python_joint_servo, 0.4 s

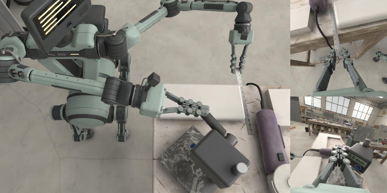R joints 130 -21 -98 59 -32 8 -15, 451 500 271, 17 98 -12, 98 -17 0, 0. L joints 98 141 -72 85 118 -85 128, 145 732 0, 71 0 -71, 1 -100 0, 16. Torso joints 219. Camera 685 368 833, -44 -3 -90, -2 100 -3
right.servo_j([2.269, -0.373, -1.712, 1.028, -0.558, 0.140, -0.255])
right.gripper.move(0.000)
left.servo_j([1.711, 2.453, -1.259, 1.486, 2.063, -1.489, 2.239])
left.gripper.move(0.016)
torso.move(0.219)

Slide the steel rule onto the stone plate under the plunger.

right.servo_j([2.266, -0.367, -1.732, 1.065, -0.559, 0.108, -0.249])
left.servo_j([1.696, 2.446, -1.237, 1.478, 2.070, -1.499, 2.246])
left.gripper.move(0.000)
